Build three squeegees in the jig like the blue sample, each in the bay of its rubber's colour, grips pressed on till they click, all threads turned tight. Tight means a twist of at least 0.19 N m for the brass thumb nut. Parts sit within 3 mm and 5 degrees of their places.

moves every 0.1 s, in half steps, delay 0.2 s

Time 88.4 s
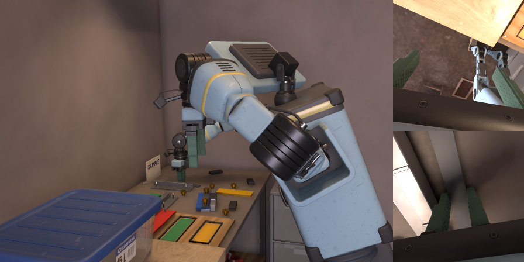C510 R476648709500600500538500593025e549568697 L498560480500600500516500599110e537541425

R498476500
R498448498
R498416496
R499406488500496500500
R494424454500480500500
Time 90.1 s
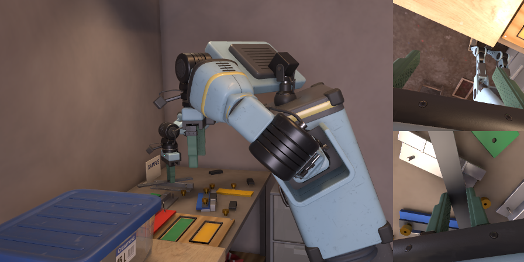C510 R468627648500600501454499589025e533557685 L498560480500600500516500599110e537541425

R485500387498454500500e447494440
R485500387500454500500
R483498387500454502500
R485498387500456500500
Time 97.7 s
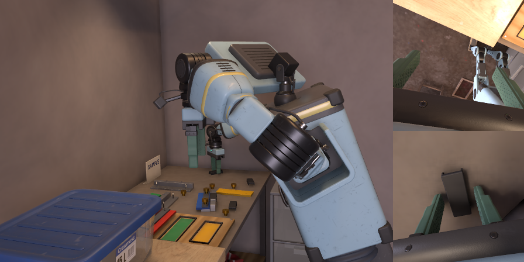C510 R519647754500600500458500591046e575570705 L498560480500600500516500599110e537541425

R500500500500500500460
R500500500500500500461
hold
hold
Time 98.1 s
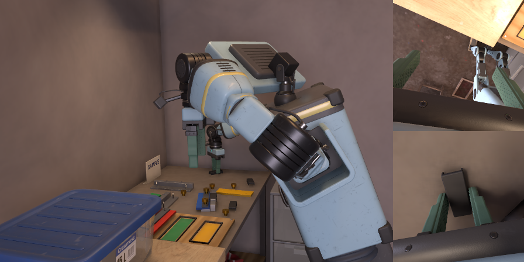C510 R519647754500600500458500591028e575570705 L498560480500600500516500599110e537541425

hold
R500476500
R498448498
R496418492
R493408480498498498500
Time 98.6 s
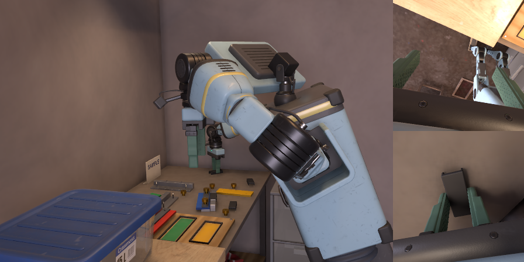C510 R519643755500600500458500591028e577568706 L498560480500600500516500599110e536541425

R478432445498492498500
R462466412498488500500e524486503
R454488394500486500500
R453498390498484500500
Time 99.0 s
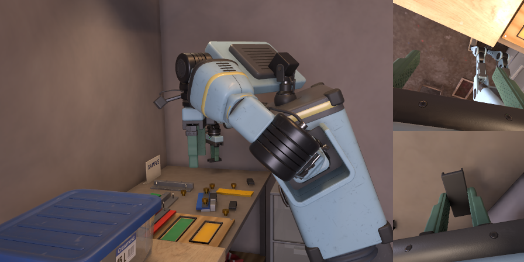C510 R516628746500600500455500589028e583565706 L498560480500600500516500599110e537541425

R455502390498484500500
R453500390498484500500
R453500388498484500500
R455502390498484500500
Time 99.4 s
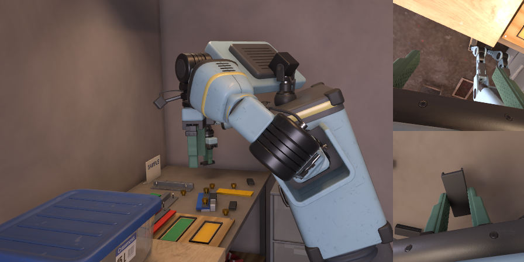C510 R506626723500600501445499583028e582564706 L498560480500600500516500599110e537541425

R453500390500484500500e456486494
R453500390500484500500e446480490
R455498392498484500500
R455500390498484500500
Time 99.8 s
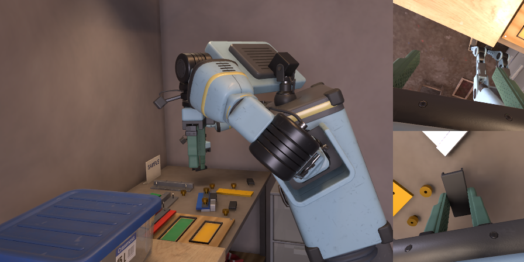C510 R497627699500600501435500576028e572561705 L498560480500600500516500599110e537541425

R455502392500486500500
R453498390500484502500e429488475
R455498390498484502500e425486469
R455500390498484500500e424488463
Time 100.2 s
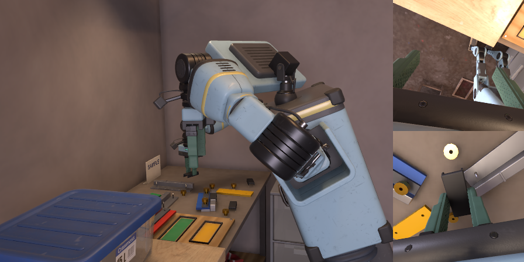C510 R487627676500600501427500568028e558559700 L498560480500600500516500599110e537541425

R455498392500484500500e420488455
R455500392500484500500e420492449
R453500390500484500500e418496440
R455500390500484500500e425494437
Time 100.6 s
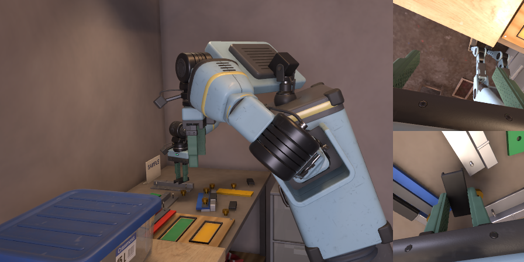C510 R478627652500600501419500559028e540557691 L498560480500600500516500599110e536541425

R455500390500486502500
R455498390498486502500
R455500390498484500500
R455500392500484500500
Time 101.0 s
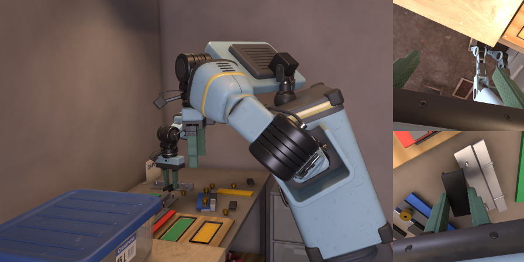C510 R468627628500600501413500549028e524556676 L498560480500600500516500599110e536541425

R455498390500484502500
R456502394500484502500
R460510402500486500500e458510404
R466518416500492500500
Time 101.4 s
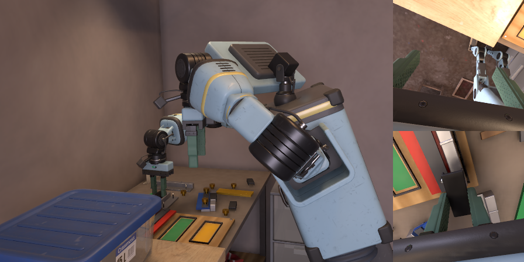C510 R459627605500600500408500539028e512559656 L498560480500600500516500599110e536541425

R473530435500496502500
R480534451
R489524476
R496508492
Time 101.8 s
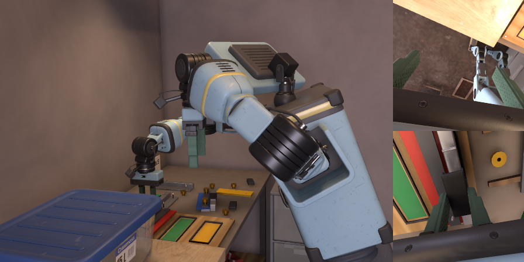C510 R452630589501600500406501533028e507562643 L498560480500600500516500599110e536541425

hold
hold
R500504500500498500500
R500510498
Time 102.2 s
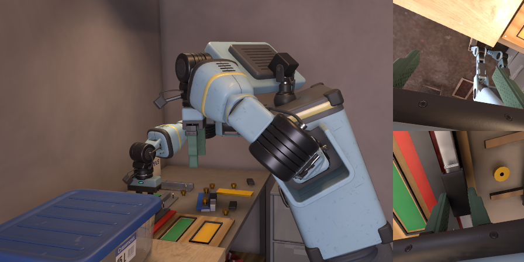C510 R451634586500600500406500533028e506564639 L498560480500600500516500599110e536541425

R500512498500498500500
R500510500
R500512500
R502514500
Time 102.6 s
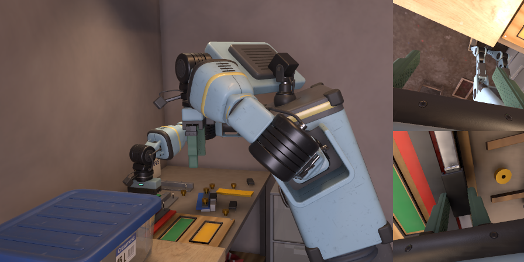C510 R451636585500600500405500532028e506565639 L498560480500600500516500599110e536541425

R502514500
R500512502
R498508502
R500504500
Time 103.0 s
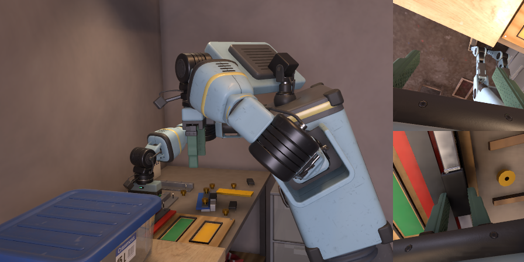C510 R451638585500600500405500532028e506567639 L498560480500600500516500599110e536541425

hold
R500504500
R500506500
R500512500
R500520500
R500530500
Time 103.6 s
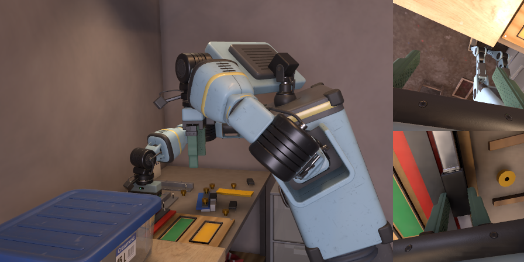C510 R451638585500600500405500532028e506567638 L498560480500600500516500599110e536541425

R500536500
R500536502
hold
hold
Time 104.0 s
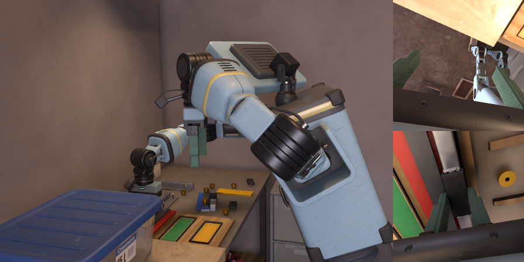C510 R451639585499600500405499532028e506567638 L499560480500600500516500599110e536541425

hold
R500528500
R500520500
R500512500
R500506500
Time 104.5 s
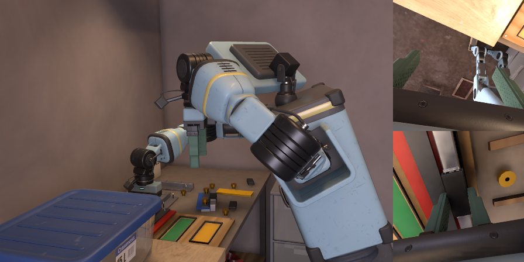C510 R451639585499600500405500532028e506567638 L498560480500600500516500599110e536542425

R500500500
R500496500
R500494500
hold
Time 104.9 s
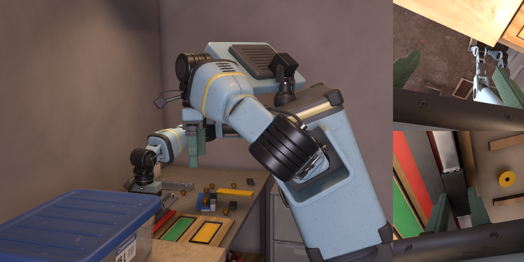C510 R451639585500600500405500532028e506567639 L498560480500600500516500599110e536542425

hold
hold
hold
R500500500
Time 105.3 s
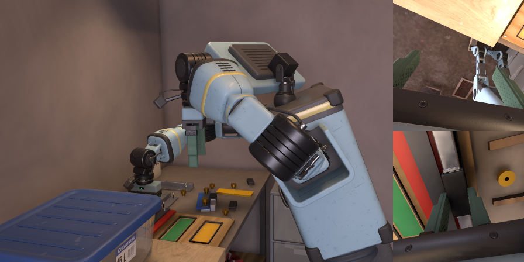C510 R451638585500600500405500532028e506567639 L498560480500600500516500599110e536541425

R500504500500500498511
hold
hold
R502504500500500500500
hold
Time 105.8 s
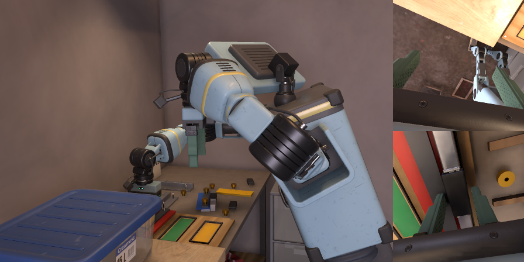C510 R451638585500600500405500532039e506567638 L498560480500600500516500599110e536541425

hold
R500500500
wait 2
R500476500
R502452506500498500505
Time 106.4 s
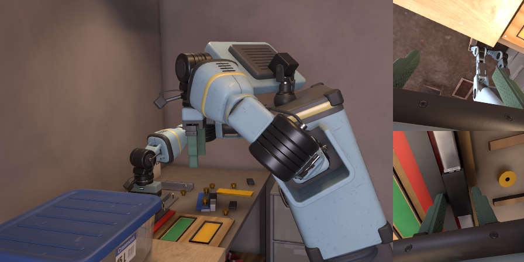C510 R451639585500600500405500532039e506567638 L498560480500600500516500599110e536541425

R513450535500494500500
R527468567500488500500
R534484590500484500500
R538496598500482498500e538486594
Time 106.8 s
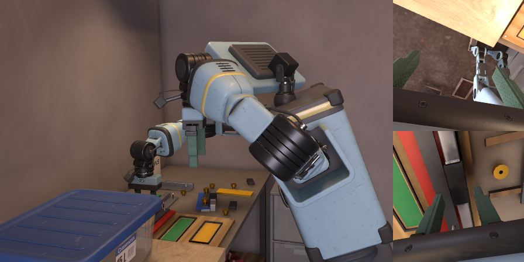C510 R453630590500600500404500529044e508561647 L498560480500600500516500599110e536542425

R538500600500482498500e542486588
R538500600500482500500
R538500600500482500500
R540502600500482498500
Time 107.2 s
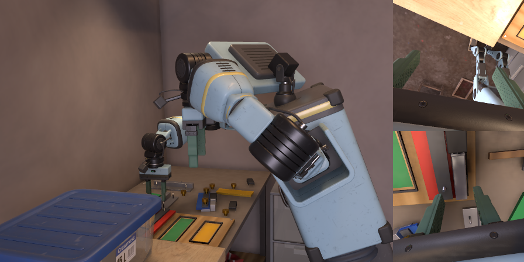C510 R461629611500600500401500516044e517558667 L498560480500600500516500599110e537541425

R540500602500480498500
R540500602500480498500
R540500602500482500500
R538500600500482500500e566496555
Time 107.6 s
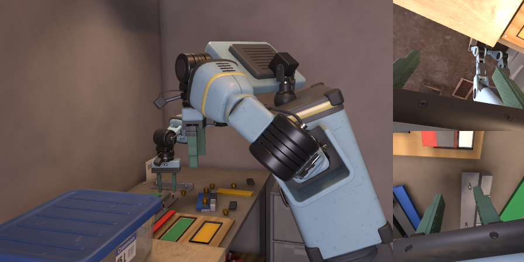C510 R469629633500600500400500501044e531559683 L498560480500600500516500599110e537541425

R538500600500482500500
R536500596500482500500
R533502579502486498500
R524500559502490498500
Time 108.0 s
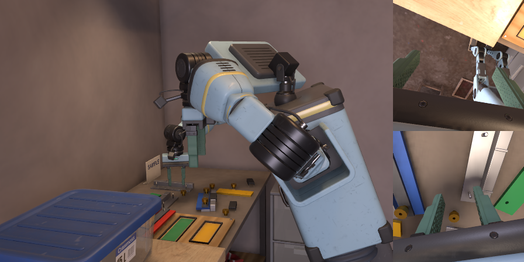C510 R477629655500600499401499488044e546559694 L498560480500600500516500599110e537541425

R511500532500494500500
R503500512
R500500500
hold
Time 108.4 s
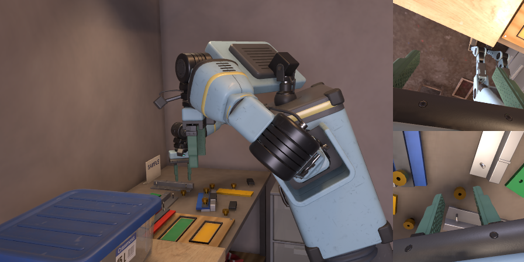C510 R481629665500600500402500481044e551560697 L498560480500600500516500599110e537541425

hold
hold
R499526516
R499552532
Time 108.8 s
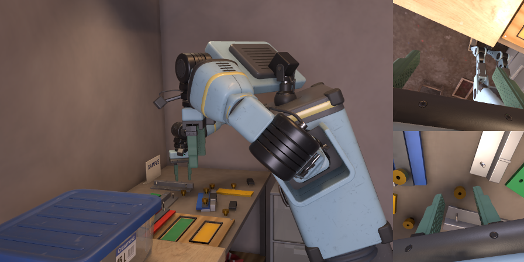C510 R481629665500600500402500481044e551560698 L498560480500600500516500599110e537541425

R499560534
R497550524502500500500
R499544512
R500536504e494506498
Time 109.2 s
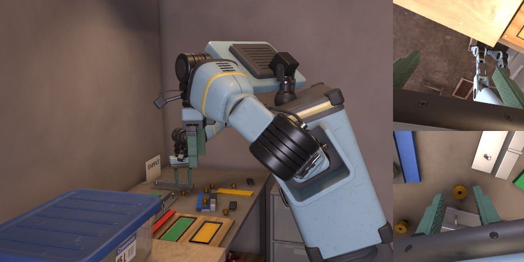C510 R481639671500600500402500481044e551565698 L498560480500600500516500599110e537541425

R500522502
hold
hold
R500500500500500500460
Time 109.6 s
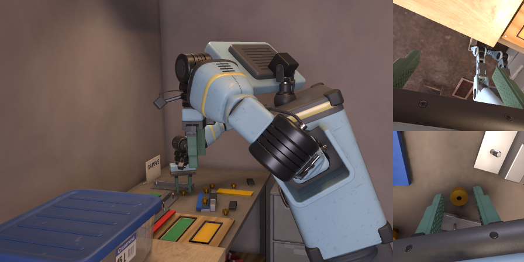C510 R480645672500600500402500481044e550566697 L498560480500600500516500599110e536541425

R500500500500500500460
R500500500500500500460
R500500500500500500473
hold
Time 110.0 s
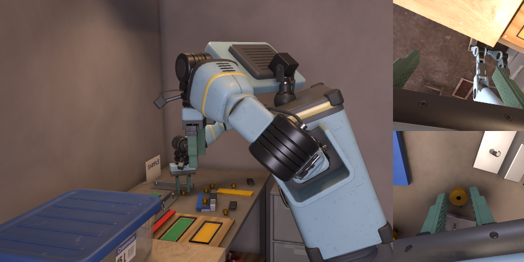C510 R480645672500600500402500481024e550566697 L498560480500600500516500599110e536541425

hold
hold
hold
R500474498
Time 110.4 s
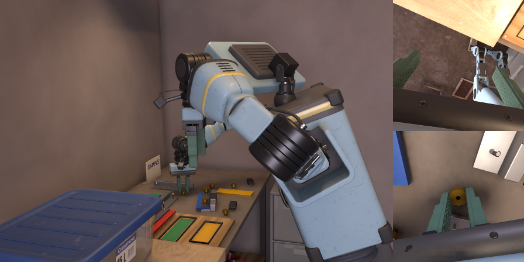C510 R480645672500600500402500481023e550566697 L498560480500600500516500599110e536541425

R500448496500498500500
R498422490498492500500
R495416474498482500500
R484440441500456500500
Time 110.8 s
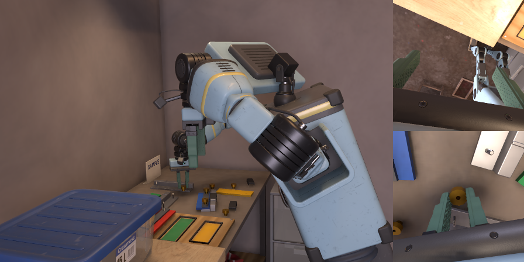C510 R480635671500600500402500478023e552563698 L498560480500600500516500599110e536541425

R478476409500430500500e447484470
R474498395500420500500e438488461
R475500391500418500500
R477504391500418500500
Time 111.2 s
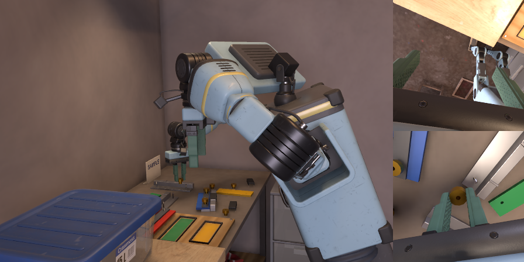C510 R476627654500600500421500438023e543559693 L498560480500600500516500599110e536541425

R475504391500416500500
R473502393500416502500
R475504391500418500500e437502435
R477504393500418500500e441500431
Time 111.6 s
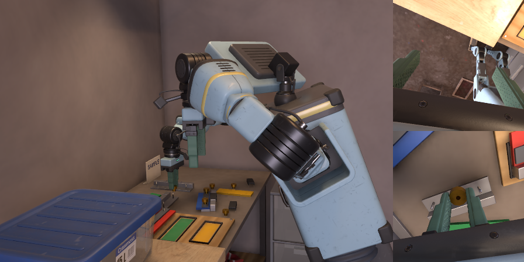C510 R471628631500600500472500404023e529559682 L498560480500600500516500599110e537541425

R476502397500420500500e447502430
R480502413498434502500e458506440
R485504433498450500500e470508453
R491502466500472500500e485502473
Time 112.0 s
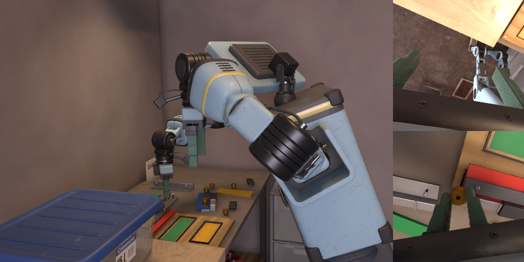C510 R467629609500600500528500404023e517560667 L498560480500600500516500599110e537541425

hold
hold
hold
hold
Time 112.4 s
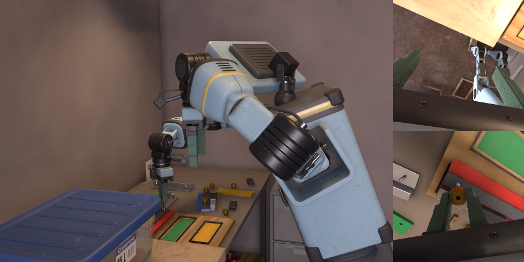C510 R466629605500600500540500408023e515560663 L498560480500600500516500599110e537541425

R500512500
R500526500
R500528500
R498518500
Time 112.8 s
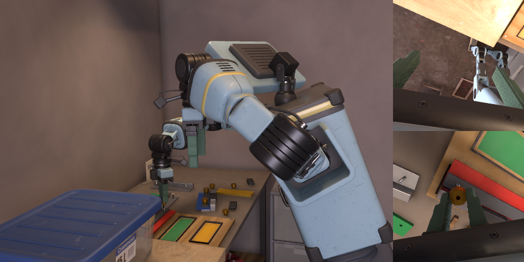C510 R466631605500600500540500408023e515561663 L498560480500600500516500599110e537541425

R500514500
R500514500
hold
hold
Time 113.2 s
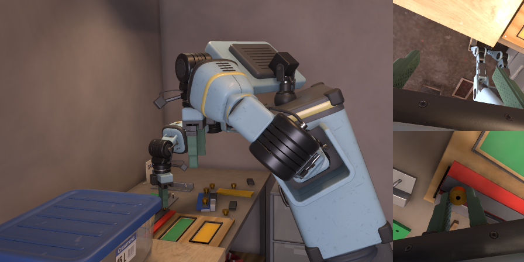C510 R465635605500600500540500408023e515564663 L498560480500600500516500599110e537541425

hold
R500502500500548500504
R500502500500598500500
R502502500500618500500
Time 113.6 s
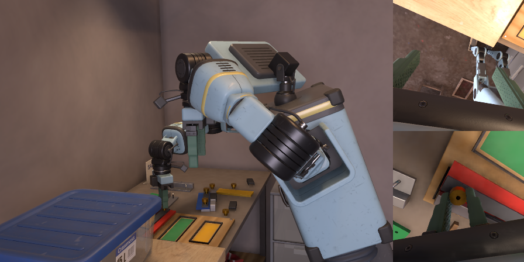C510 R465636605500600500527500404023e515564663 L498560480500600500516500599110e537541425

R502502500500618500500e500492500
R500502500500618500500
R500502498500618500500
R500502498500620500500
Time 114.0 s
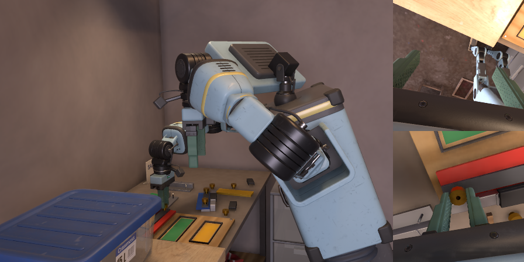C510 R466636605500600500444500417023e515563663 L498560480500600500516500599110e537541425

R500502498500620500500e498492496
R498502498500620500500
R498500498500620500500
R498500498500620500500
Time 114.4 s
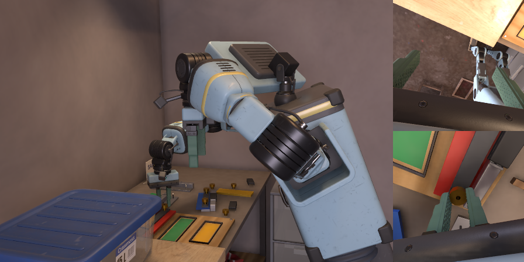C510 R466636605500600501400500491023e514562662 L498560480500600500516500599110e537541425

R498500498500620500500
R498500498500618500500e498490496
R498500498500618502500
R496500498500618502500
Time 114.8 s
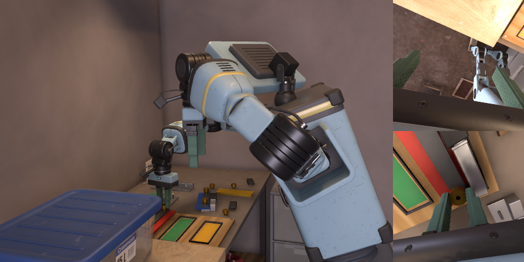C510 R466636605501600500430500571023e514561662 L498560480500600500516500599110e537541425

R496500498500618500500
R496500498500620500500
R496500500500620502500e500488498
R496500500500620502500
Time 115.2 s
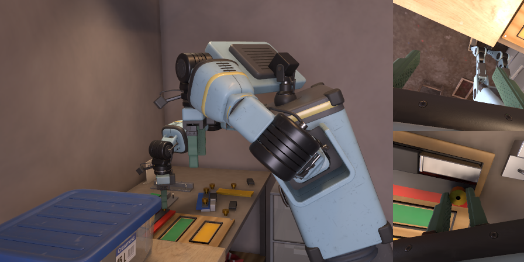C510 R466636605501600500510500599023e514560662 L498560480500600500516500599110e537541425

R496500500500618500500
R496500502500618500500
R496500502500620500500e498486494
R496500502500620500500
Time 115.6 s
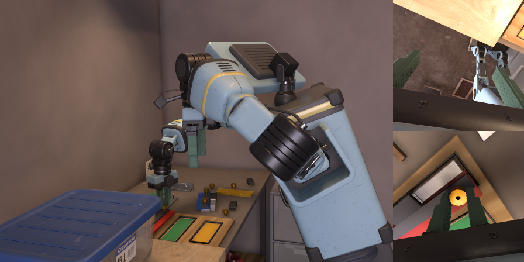C510 R466636604501600500583500555023e514558661 L498560480500600500516500599110e536541425

R498500502500610500500
R498500502500570500500
R498500502500528500500
hold
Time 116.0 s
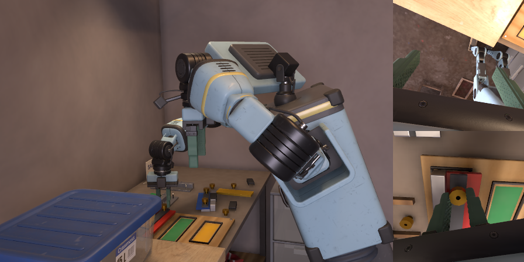C510 R466636604500600500599500486023e514556661 L498560480500600500516500599110e536541425

hold
R500500502500498500510
hold
hold
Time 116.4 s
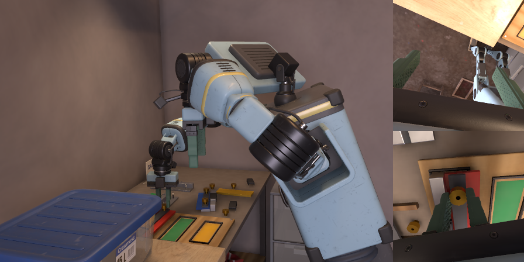C510 R466636604500600500598500483023e514556661 L498560480500600500516500599110e536541425

hold
R500500500500492500500
R500498500500454500500
R500496500500412500500
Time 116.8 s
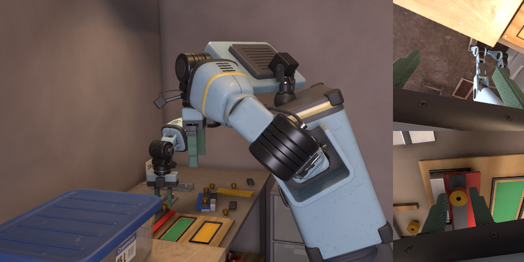C510 R466636605500600500599500486033e514556661 L498560480500600500516500599110e536541425

R500496500502390500500
R500498500502386500500
R500500500500384500500e500504500
R500502500500386500500
